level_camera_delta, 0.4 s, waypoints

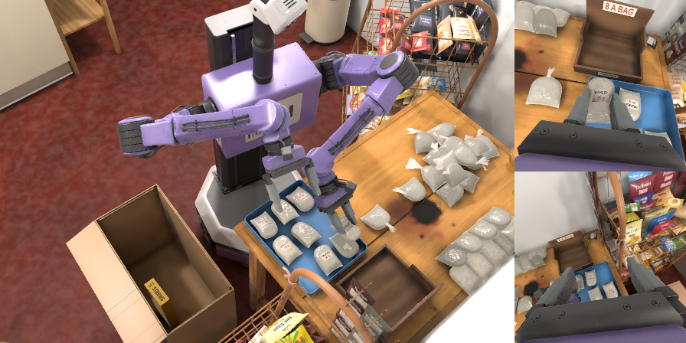R 107 1080 605, 33 67 -67, -90 0 -44, 94. L 269 1322 653, 45 71 -55, -78 0 -63, 38. Base. Camera 2178, 1 85 53, 100 -1 0

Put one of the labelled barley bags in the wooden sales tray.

R500500500 L591498420496500497498
